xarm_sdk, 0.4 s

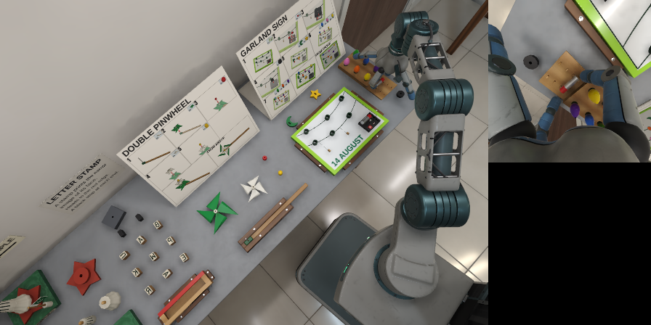R 460 -538 44, 0 1 -100, 99 -13 -1, 160, tips 0 -126 136, 39 0 158, 0 126 136, -39 0 158. Base. Camera 340 221 1040, 29 -18 -94, -75 -65 -11
arm.set_servo_cartesian([460.5, -538.0, 44.3, -179.7, -0.4, 82.5])
arm.set_gripper_position(850)
arm.move_thumb(0.0, -126.2, 135.8)
arm.move_index(38.7, 0.0, 157.8)
arm.move_middle(0.0, 125.8, 135.9)
arm.move_ring(-38.7, 0.0, 157.7)
base.move(0.0, 0.0, 0.0)

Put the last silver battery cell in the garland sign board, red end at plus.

arm.set_servo_cartesian([461.6, -538.8, 26.5, -180.0, 0.1, 82.5])
arm.move_thumb(0.0, -126.1, 136.0)
arm.move_index(38.1, 0.0, 157.6)
arm.move_middle(0.0, 126.1, 135.6)
arm.move_ring(-39.3, 0.0, 158.4)
